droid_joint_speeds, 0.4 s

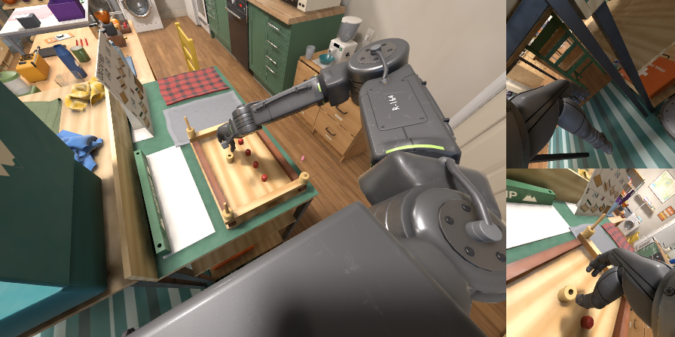R joints 97 44 -123 106 43 -41 76, 553 -158 932, 3 1 -100, 97 25 3, 43, tips 13 12 104, 20 67 105, 5 67 105, -8 34 55, -18 33 50. L joints -64 54 -13 117 -49 -30 97, 141 320 720, 0 0 -100, -100 0 0, 81, tips 13 10 103, 18 -89 104, 3 -90 105, -11 -90 102, -24 -88 86. Torso joints 769. Base. Camera 115 -33 1433, 50 -26 -83, -47 -88 0

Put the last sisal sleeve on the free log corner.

[-0.20, -0.03, 0.04, -0.10, -0.19, 0.04, 0.09, 0.47, 0.000, 0.000, 0.000, 0.000, 0.000, 0.000, 0.000, 0.000, 0.000, 0.000, 0.000, 0.000, 0.000, 0.000, 0.000, 0.00, 0.00, 0.00, 0.00, 0.00, 0.00, 0.00, 0.00, 0.000, 0.000, 0.000, 0.000, 0.000, 0.000, 0.000, 0.000, 0.000, 0.000, 0.000, 0.000, 0.000, 0.000, 0.000, 0.000, 0.000, 0.000, 0.000]
